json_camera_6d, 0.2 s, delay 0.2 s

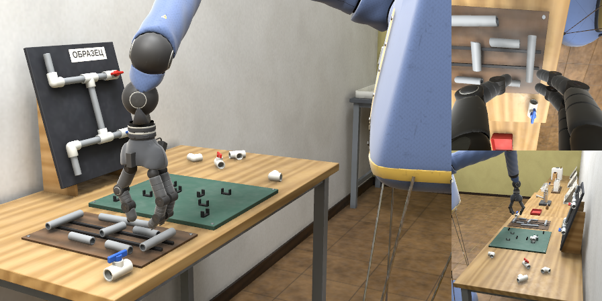R -176 144 1356, 2 97 23, 86 10 -50, 47, tips 0 -41 177, 15 28 178, -15 28 178. Base. Camera 514, -1 -98 -22
{"arm": {"position": [-0.176, 0.144, 1.356], "rotation": [0.510, -0.204, 0.835, 0.860, 0.102, -0.501], "gripper": 0.047, "thumb": [0.000, -0.041, 0.177], "index": [0.015, 0.028, 0.178], "middle": [-0.015, 0.028, 0.178]}, "base": [0.000, 0.000, 0.000]}

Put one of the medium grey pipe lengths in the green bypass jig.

{"arm": {"position": [-0.173, 0.160, 1.352], "rotation": [0.500, -0.200, 0.843, 0.866, 0.102, -0.489], "gripper": 0.025, "thumb": [0.000, -0.023, 0.173], "index": [0.015, 0.018, 0.175], "middle": [-0.015, 0.018, 0.175]}, "base": [0.000, 0.000, 0.001]}
